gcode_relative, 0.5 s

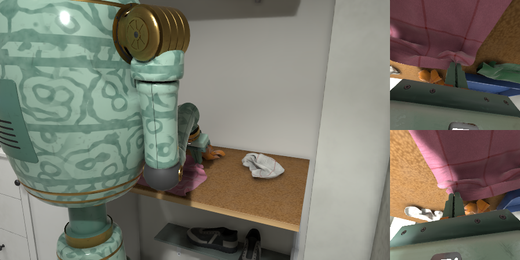R 422 -62 67, 46 7 -88, -14 99 1, 2. L 401 101 67, 47 6 -88, -13 99 0, 2. Base. Camera -384 -652 440, 77 58 -25, 60 -80 1

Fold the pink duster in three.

T1 G91 G1 X-40.1 Y-6.0 Z-15.8 A1.8 B-12.7 C-0.6 S2.9
T2 G91 G1 X-40.7 Y-5.5 Z-15.8 A1.5 B-12.3 C-0.1 S3.1
